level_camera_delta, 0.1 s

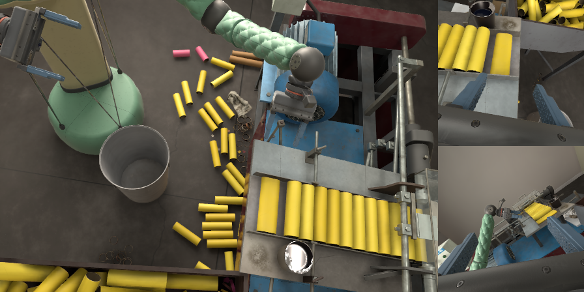R -281 635 476, 96 7 -26, -26 37 -89, 110. L 248 851 383, -19 69 -69, -97 -4 23, 74. Camera 1954, 8 92 38, 100 -9 0

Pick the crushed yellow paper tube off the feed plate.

R500500500500500500500 L506518451516498503500
